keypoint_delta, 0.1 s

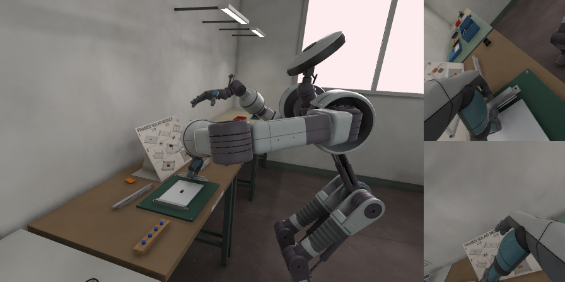R -44 220 1414, -49 43 -76, -81 9 58, 119, tips 21 -14 152, 30 130 154, 6 130 155. L -80 550 1106, -28 95 -15, -28 -23 -93, 7, tips 24 -38 133, 27 -75 135, 9 -56 78. Camera 1385, 1 30 95, 100 -4 0

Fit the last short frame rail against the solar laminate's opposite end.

R500500500t500500500 L500500500501501506497498494t500497499i501505498m500500502
